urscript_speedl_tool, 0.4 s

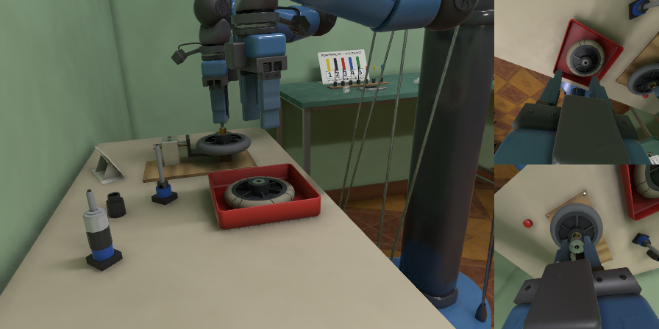R -68 183 809, 0 100 0, -11 0 -99, 28. L 13 133 572, 0 100 0, -42 0 91, 54. Base. Camera 298, -2 35 94, 100 6 0

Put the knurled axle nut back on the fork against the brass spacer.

speedl(in_tool([0.001, -0.002, 0.022, 0.00, 0.00, 0.00]), a=5) # right
rq_move(255) # right
speedl(in_tool([0.000, 0.000, 0.000, 0.00, 0.00, 0.00]), a=5) # left
rq_move(107) # left
set_base([0.000, 0.000, 0.000])
